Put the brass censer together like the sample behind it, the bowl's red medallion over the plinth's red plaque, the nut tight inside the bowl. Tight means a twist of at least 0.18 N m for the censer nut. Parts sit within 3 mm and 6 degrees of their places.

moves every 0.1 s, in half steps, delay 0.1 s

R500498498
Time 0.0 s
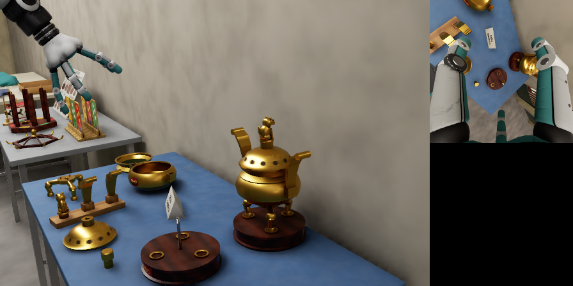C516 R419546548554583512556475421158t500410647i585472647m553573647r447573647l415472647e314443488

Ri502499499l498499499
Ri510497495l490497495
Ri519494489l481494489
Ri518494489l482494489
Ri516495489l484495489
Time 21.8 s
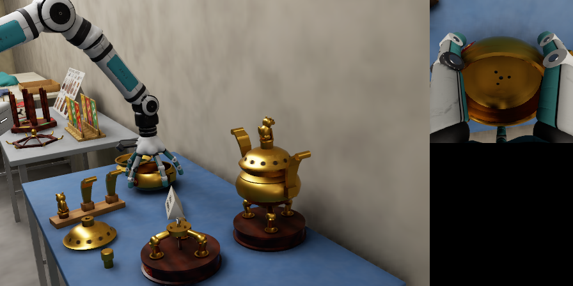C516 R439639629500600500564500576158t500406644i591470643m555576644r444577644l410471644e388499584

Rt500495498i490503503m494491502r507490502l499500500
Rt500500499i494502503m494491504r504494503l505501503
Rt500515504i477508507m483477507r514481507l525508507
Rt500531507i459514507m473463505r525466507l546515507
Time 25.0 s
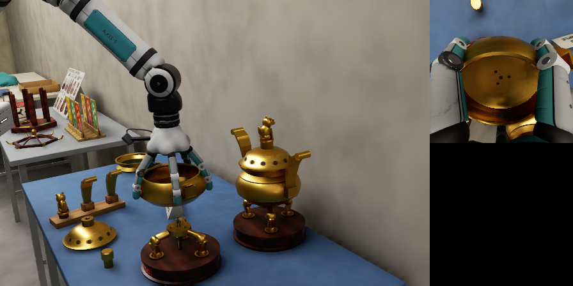C516 R469602508500600501588499548158t500409645i583472646m550569647r449570647l416473646e391473521

R510508443
R504508472
R500500494
hold
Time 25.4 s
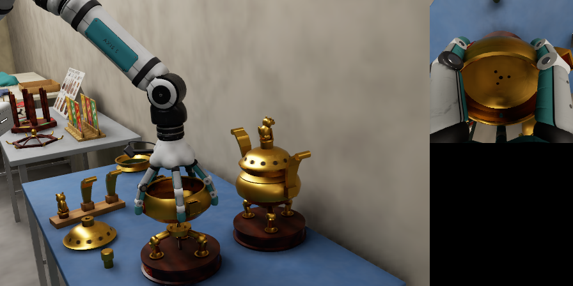C516 R471606497500600501588500548158t500409645i583472646m550569647r449570647l416473646e394478514

R498486502
hold
R498488500500502500500
hold
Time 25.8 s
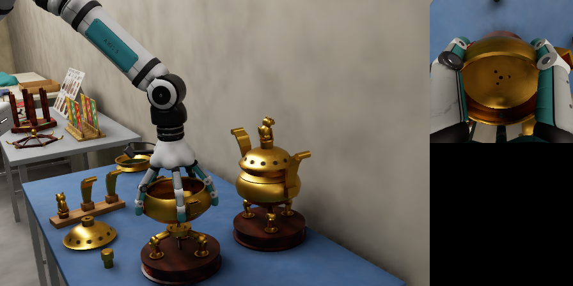C516 R472606497500600500588500547158t500409645i583472646m550569647r449570647l416473646e394478514

R498488502
R498488504
R498492504
R496496502
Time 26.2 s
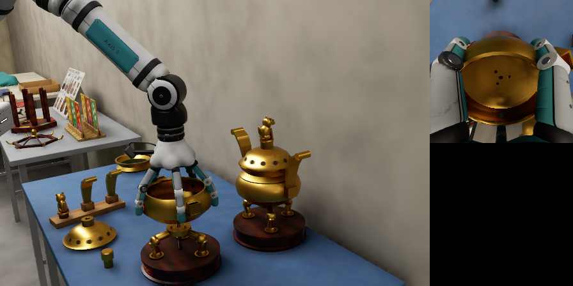C516 R472606498500600500588500547158t500409645i583472646m550569647r449570647l416473646e394478514

R496498500
R498498500
R498498500
R498498500
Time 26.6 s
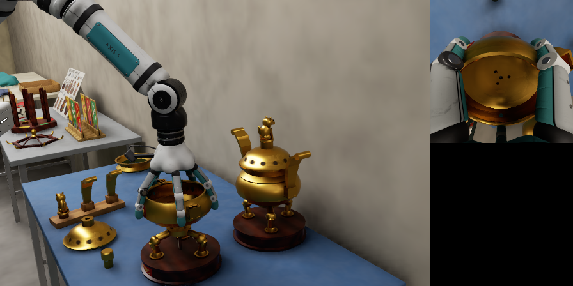C516 R471609498500600500588500547158t500409645i583472646m550569647r449570647l416473646e395479514

R498498500
R498498500
R498498500
R498498500
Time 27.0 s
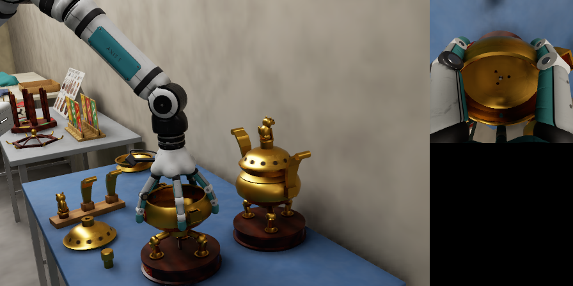C516 R471611498500600500588500547158t500409645i583472646m550569647r449570647l416473646e396481514

R498498500
R498498500
R498498500
hold
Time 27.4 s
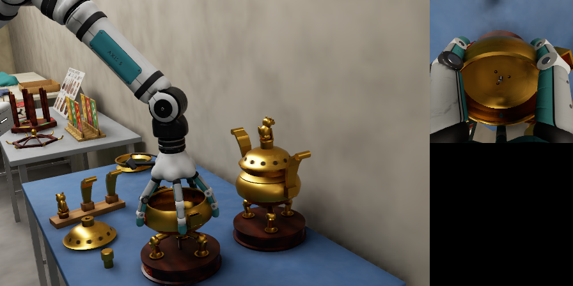C516 R472613498500600500588500547158t500409645i583472646m550569647r449570647l416473646e397482514

hold
R498500500t500518505i471510506m481474505r518475506l529509506
R498496500t500503501i495502502m497496502r503496502l505502502
R498494500t500499500i500500501m500500501r500500501l500500501
R498494500500502500500i500500501m500500501r500500501l500500501
R498492500t500500501i499501501m499499501r501499501
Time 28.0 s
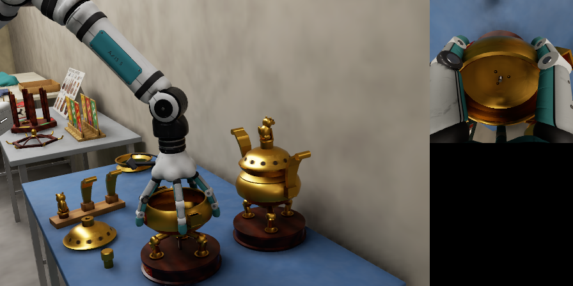C516 R472613498500600500588500547158t500406644i586471645m552571646r447572646l412472645e397482514

Ri498501501m499499501r501499501l502501501
R496494500t500498499i501500500m501502500r499501499l499500500
Rt500496497i505499497m504506496r496505496l496498497
Rt500493495i510498494m507510493r493509493l492497494
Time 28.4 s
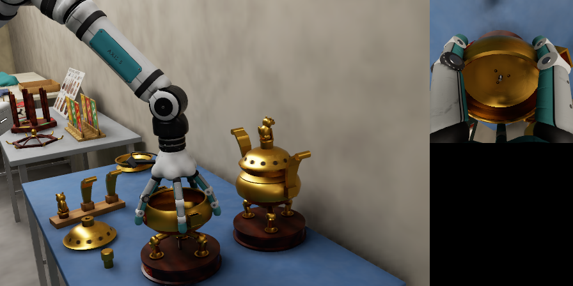C516 R472612498500600500589500546158t500405644i588471645m553573646r446573646l411472645e397481514

Rt500493495i509498494m506509493r494509493l492497494
R498498500t500496498r496506496
Rl498499498
hold
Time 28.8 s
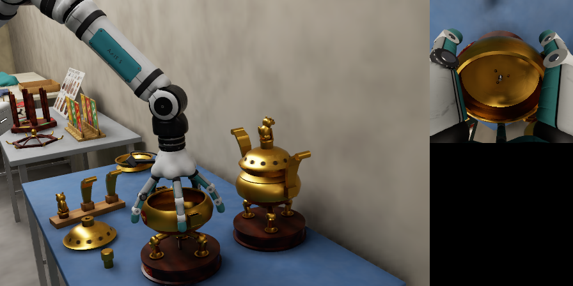C516 R472612498500600500589500546158t500398639i596469640m559581640r440582640l403469639e397482514

hold
hold
R496498500
Rl500500501
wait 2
R498488500t500506503i497501502m499498502r503496503l502500501
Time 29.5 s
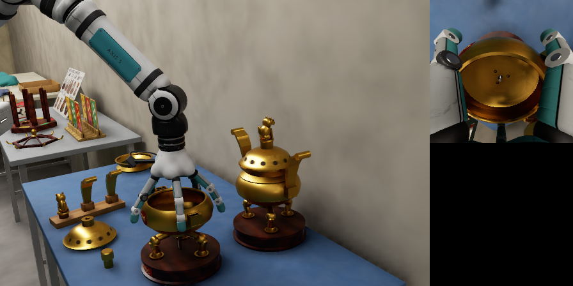C516 R471612498500600500589500546158t500398639i597469639m560582639r440583639l403469639e397481514

R496476502t500509505i493502504m496495504r505493505l505501503
R496460502t500512506i490503506m495493506r507491506l508503505
R496448500t500510504i489503506m493491506r507491505l510503506
R490448501t500507503i491503504m493491504r507491503l510504505
